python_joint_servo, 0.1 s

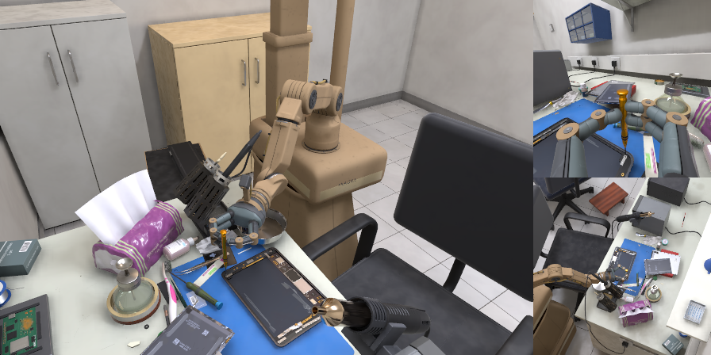R joints 55 61 83 15 -65 109, 404 -477 846, 61 -80 1, -80 -61 0, 2, tips 0 -7 107, 10 9 110, -10 9 111. Torso joints 274. Camera 892 -659 1337, -73 40 -55, 49 87 0
arm.servo_j([0.960, 1.068, 1.454, 0.256, -1.126, 1.908])
arm.gripper.move(0.002)
arm.move_thumb(0.000, -0.007, 0.107)
arm.move_index(0.010, 0.009, 0.110)
arm.move_middle(-0.010, 0.009, 0.111)
torso.move(0.274)

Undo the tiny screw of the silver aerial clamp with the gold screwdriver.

arm.servo_j([0.837, 1.079, 1.414, 0.654, -1.126, 1.672])
arm.gripper.move(0.000)
arm.move_thumb(0.000, 0.008, 0.089)
arm.move_index(0.010, -0.002, 0.105)
arm.move_middle(-0.010, -0.003, 0.105)
